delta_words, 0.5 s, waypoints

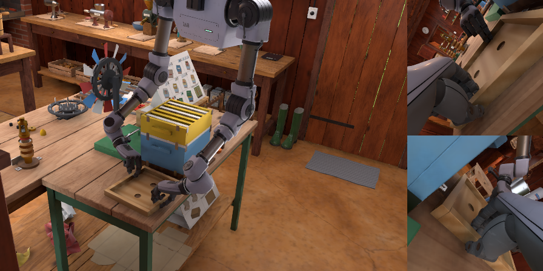R -237 942 1413, 9 91 -41, 80 -31 -51, 13, tips 14 32 124, 21 59 125, 5 61 126, -11 40 66, -27 37 59. L -102 943 1221, -41 91 -9, 80 31 -51, 11, tips 14 -34 124, 22 -59 125, 5 -61 125, -11 -40 64, -27 -38 59. Base. Camera 962, 4 46 89, 100 -8 0

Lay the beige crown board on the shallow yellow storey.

R right 1 up 24 tipaway 0 close 13t504525489i499488494m500486493r500500495l500500495 L left 1 up 25 away 1 tipaway 0 close 11t505474490i499512495m500513494r500500494l500500496 B500500500
